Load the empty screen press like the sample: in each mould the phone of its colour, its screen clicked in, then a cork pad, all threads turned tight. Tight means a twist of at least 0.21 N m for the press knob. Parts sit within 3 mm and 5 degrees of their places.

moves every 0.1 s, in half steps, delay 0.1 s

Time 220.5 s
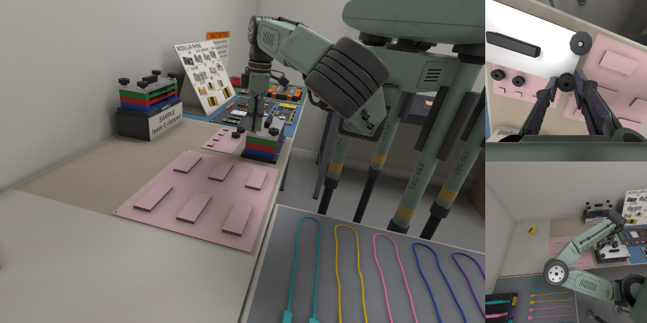C528 R515569444500600500504500400029e542519358

R500504500500590500500e469552497
R500504500500610500500e467554498
R500504500500612500500e482532500
R500504500500616500500e497508500
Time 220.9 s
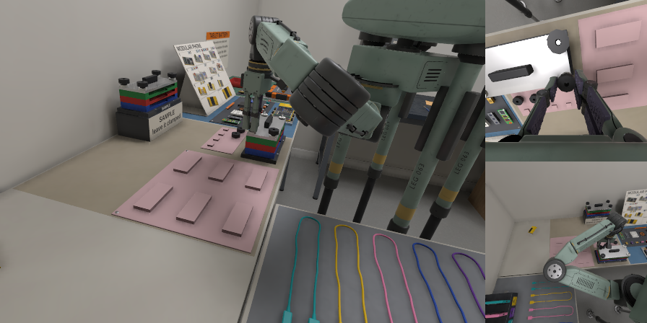C528 R516569444500600500438500422029e537527358

R500504500500616500500e497508500
R500504500500616500500e496510499
R500504500500616500500e500502500
R500504500500616500500e504496498
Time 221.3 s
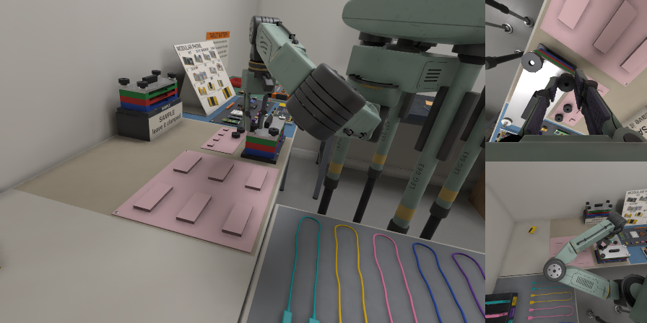C528 R516569444500600500400500494029e537528358

R500504500500612500500e503500497
R500504500500614500500e500502500
R500504500500616500500e498506499
R500504500500616500500e496506502
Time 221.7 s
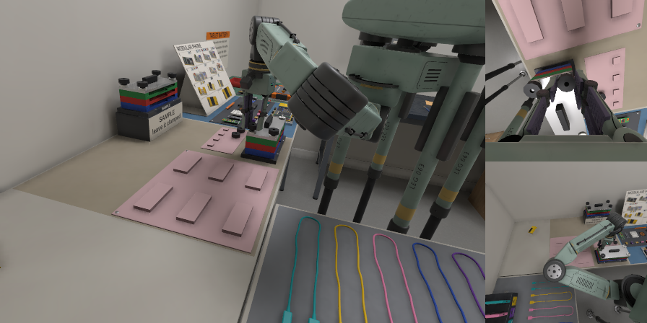C528 R516569444500600500427500568029e537528358

R500504500500616500500e497502503
R500504500500616500500e503496500
R500504500500614500500e503494503
R500504500500614500500e500498503
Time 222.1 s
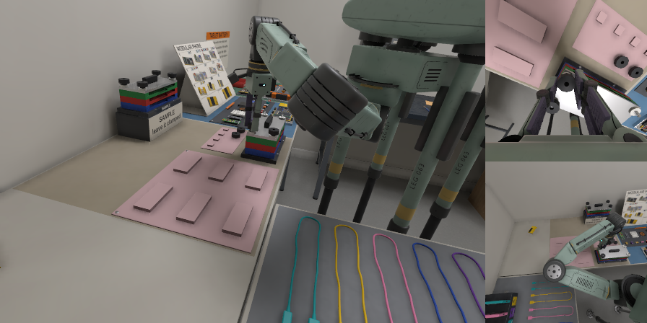C528 R516569443500600500500500600029e537528358

R500504500500614500500e499502502
R500504500500616500500e490516502
R500504500500606500500e493514499
R500504500500570500500
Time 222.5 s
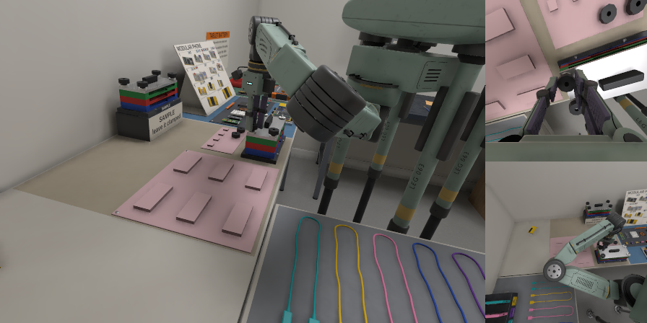C528 R516569443500600500572500570029e536530358

hold
R500504500500506500500
hold
R500504500500494500510e506492500
